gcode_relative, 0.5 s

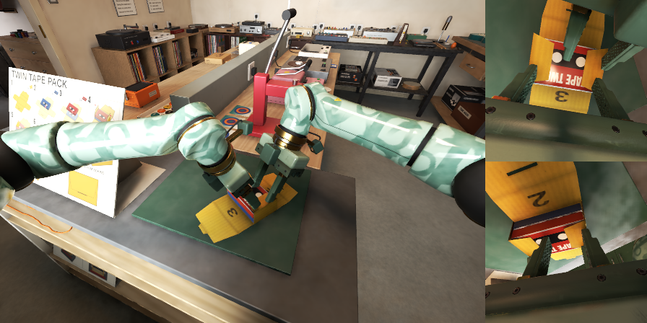R 539 34 63, -29 31 -91, -73 -69 0, 46. L 527 79 63, 30 -30 -90, -71 -70 0, 83. Base. Camera 193 16 425, 76 15 -63, 19 -98 0

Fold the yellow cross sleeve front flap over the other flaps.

T1 G91 G1 X32.0 Y-29.6 Z6.0 A-12.9 B-12.2 C3.2 S0.2
T2 G91 G1 X0.1 Y0.0 Z-1.0 A0.0 B0.0 C0.0 S82.6
